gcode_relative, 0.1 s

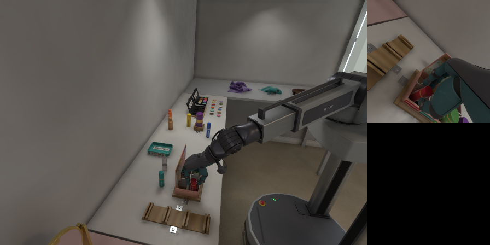R 650 329 849, 0 -6 -100, 100 -4 0, 27, tips 15 27 122, 24 68 123, 7 69 123, -9 31 78, -18 32 69. Base. Camera 602 887 1391, 15 -88 -46, -98 -18 2

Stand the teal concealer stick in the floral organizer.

G91 G1 X0.4 Y0.2 Z10.4 A0.0 B0.0 C0.0 S27.1
